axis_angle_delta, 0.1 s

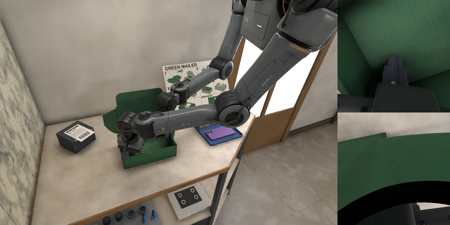R 368 42 842, -7 -10 -99, -93 -35 10, 14. L 526 146 817, 2 -15 -99, -97 23 -6, 0. Base. Camera 379 740 1449, 0 -83 -56, -100 -1 3

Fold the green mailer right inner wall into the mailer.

right position: -0.1 -0.2 0.0; gripper: 0.9
left position: -0.2 -0.1 -0.7; rotation: -0.75 -0.51 0.42 0.3
base: 0.0 0.0 0.0
